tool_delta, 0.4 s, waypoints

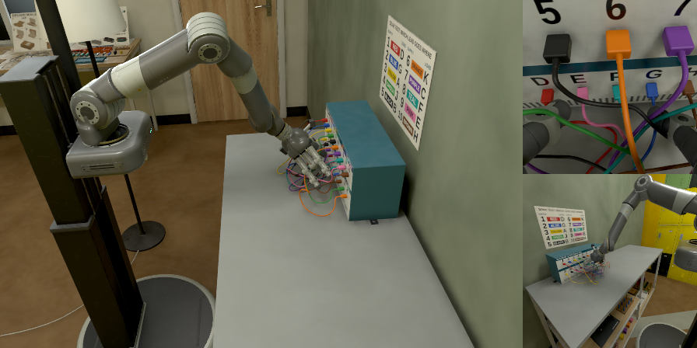R 180 796 1260, 74 67 2, -5 8 -100, 77, tips 0 -52 176, 30 123 158, 0 49 178, -30 121 161. Base. Camera 893, -3 55 83, 100 5 0

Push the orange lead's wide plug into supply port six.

R500503502500500500488t500506495i500502498m500493493r500504496
